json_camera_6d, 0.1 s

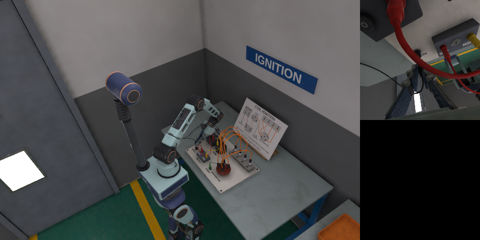R 137 174 1983, -50 76 42, 28 60 -75, 11. Base. Camera 1518, -14 -75 -65
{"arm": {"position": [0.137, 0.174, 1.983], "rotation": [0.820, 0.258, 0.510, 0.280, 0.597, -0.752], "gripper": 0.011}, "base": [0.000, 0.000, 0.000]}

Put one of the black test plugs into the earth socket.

{"arm": {"position": [0.137, 0.174, 1.983], "rotation": [0.820, 0.258, 0.510, 0.280, 0.597, -0.752], "gripper": 0.000}, "base": [0.000, 0.000, 0.000]}
